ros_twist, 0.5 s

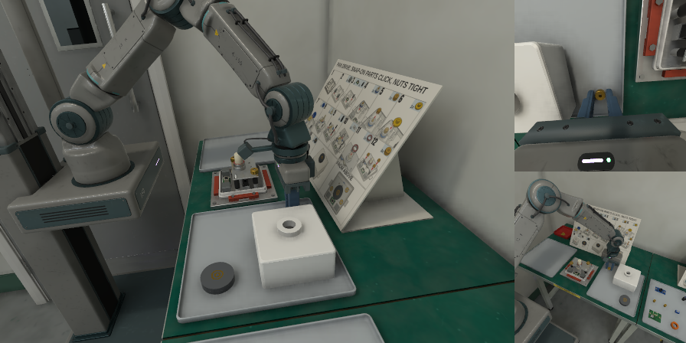R 545 -263 19, 0 -1 -100, -2 100 -1, 21. Base. Camera 447 -750 376, 6 88 -47, 99 -11 -9

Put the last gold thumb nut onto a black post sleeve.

twist: {linear: {x: -0.001, y: 0.001, z: 0.022}, angular: {x: 0.00, y: 0.00, z: 0.03}}
gripper: {position: 0.000}
cmd_vel: {linear: {x: 0.000, y: 0.000}, angular: {z: 0.000}}
